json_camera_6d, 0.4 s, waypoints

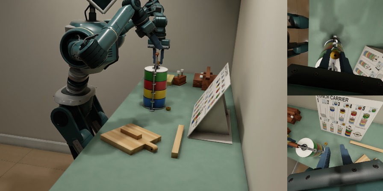R 63 -215 1356, 54 72 44, 31 32 -89, 29. L 76 -181 1669, -4 94 33, 97 11 -20, 26. Base. Camera 590, 4 -95 -32
{"right": {"position": [0.063, -0.215, 1.356], "rotation": [0.784, -0.618, 0.054, 0.313, 0.319, -0.895], "gripper": 0.029}, "left": {"position": [0.076, -0.181, 1.669], "rotation": [0.229, -0.312, 0.922, 0.973, 0.112, -0.203], "gripper": 0.026}, "base": [0.000, 0.000, 0.000]}

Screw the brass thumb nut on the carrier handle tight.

{"right": {"position": [0.062, -0.215, 1.356], "rotation": [0.784, -0.618, 0.054, 0.313, 0.319, -0.895], "gripper": 0.029}, "left": {"position": [0.076, -0.182, 1.669], "rotation": [0.648, -0.220, 0.729, 0.760, 0.245, -0.602], "gripper": 0.017}, "base": [0.000, 0.000, 0.000]}
